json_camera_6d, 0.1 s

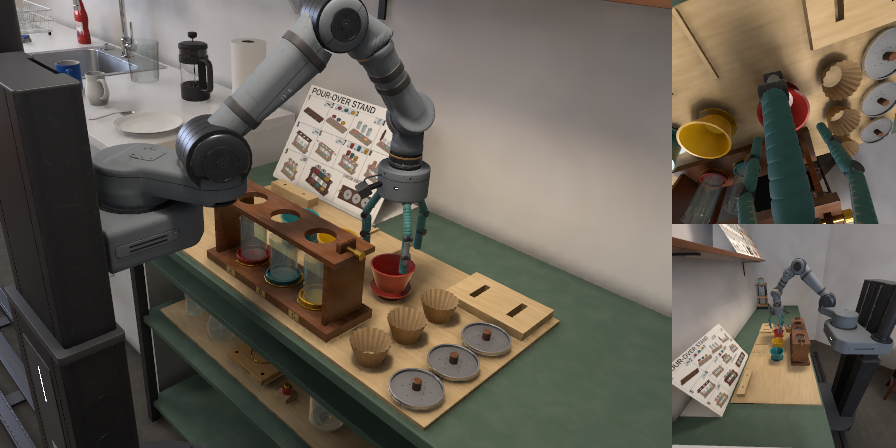R 123 63 1236, -5 89 45, 93 21 -31, 112. Base. Camera 1500, 5 -89 -46
{"arm": {"position": [0.123, 0.063, 1.236], "rotation": [0.373, -0.401, 0.837, 0.927, 0.207, -0.314], "gripper": 0.112}, "base": [0.000, 0.000, 0.000]}

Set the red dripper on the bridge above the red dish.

{"arm": {"position": [0.119, 0.090, 1.248], "rotation": [0.365, -0.405, 0.838, 0.929, 0.214, -0.301], "gripper": 0.083}, "base": [0.000, 0.000, 0.000]}
